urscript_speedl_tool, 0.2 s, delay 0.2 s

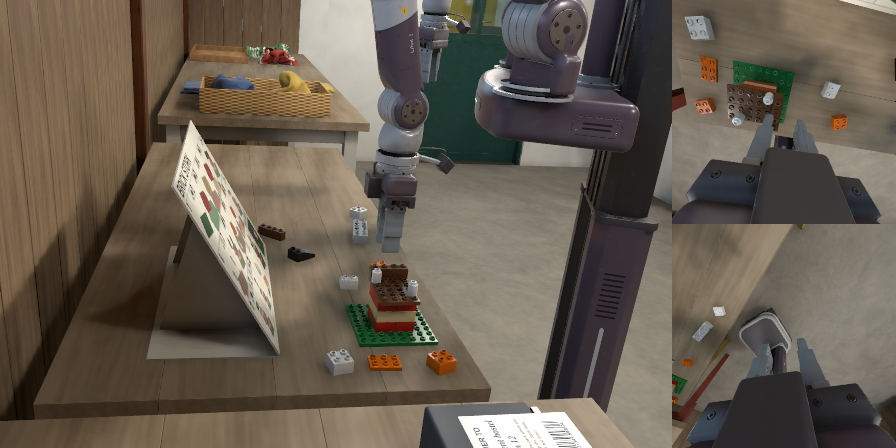R 248 201 1655, 0 100 1, 54 0 84, 37. L 114 392 987, -1 100 0, -16 0 99, 31. Base. Camera 525, 2 35 94, 100 -7 0

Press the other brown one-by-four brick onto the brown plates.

speedl(in_tool([0.003, 0.002, 0.002, 0.00, 0.00, 0.00]), a=5) # right
rq_move(154) # right
speedl(in_tool([0.108, 0.190, 0.036, -0.02, 0.02, 0.43]), a=5) # left
rq_move(170) # left
set_base([0.000, 0.000, 0.00])
